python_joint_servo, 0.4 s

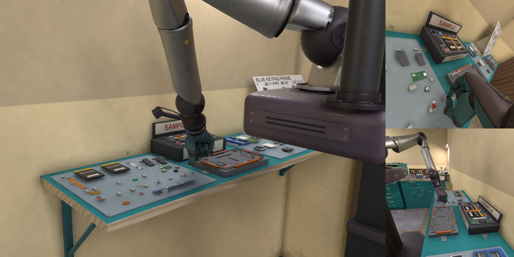R joints -48 70 -39 117 131 0 -38, 456 -21 26, 0 0 -100, 50 -86 0, 0, tips 17 36 107, 19 54 108, 7 44 65, -10 42 57, -21 41 52. Torso joints 822. Base. Camera -255 677 355, 70 -68 -21, -69 -72 3
arm.servo_j([-0.845, 1.215, -0.686, 2.034, 2.278, -0.008, -0.671])
arm.gripper.move(0.000)
arm.move_thumb(0.017, 0.036, 0.107)
arm.move_index(0.019, 0.054, 0.108)
arm.move_middle(0.007, 0.044, 0.065)
arm.move_ring(-0.010, 0.042, 0.057)
arm.move_little(-0.021, 0.041, 0.052)
torso.move(0.822)
base.move(0.000, 0.000, 0.000)

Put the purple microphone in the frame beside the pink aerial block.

arm.servo_j([-0.936, 1.405, -0.885, 2.138, 2.382, 0.335, -0.771])
arm.move_thumb(0.018, 0.041, 0.104)
arm.move_index(0.019, 0.050, 0.106)
arm.move_middle(0.007, 0.044, 0.064)
arm.move_ring(-0.010, 0.041, 0.058)
